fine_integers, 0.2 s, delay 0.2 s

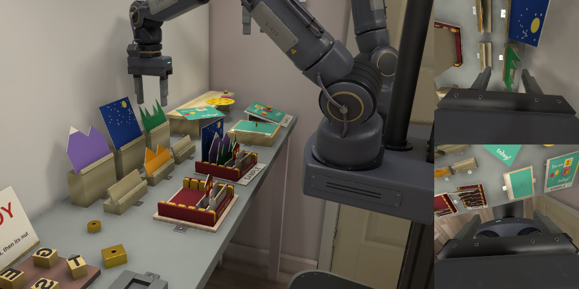R 373 -14 1151, 0 0 -100, 0 -100 0, 110. L 577 211 965, 0 0 -100, 99 15 0, 63. Camera -55 980 1203, 45 -82 -35, -87 -49 1
37284,-1372,115071,31405,-15,-33,11000,57728,21082,96512,20479,23812,-22,6296

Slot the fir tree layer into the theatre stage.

37320,-1372,115057,31409,-14,-19,11000,57748,21139,93478,20395,23914,-48,2297
